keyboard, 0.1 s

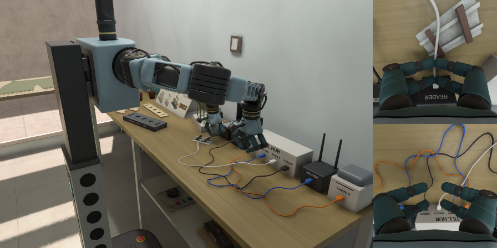R 215 472 900, 0 100 0, -50 0 87, 20, tips 19 -18 109, 19 18 109, -19 18 109, -19 -18 109. L 133 580 1273, 9 99 4, -42 0 91, 0, tips 19 6 109, 19 -7 110, -19 -7 109, -19 6 109. Base. Camera 602, -1 37 93, 100 2 0

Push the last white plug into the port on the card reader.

L> thumb 0 2 1 index 0 -2 0 middle 0 -2 0 ring 0 2 0
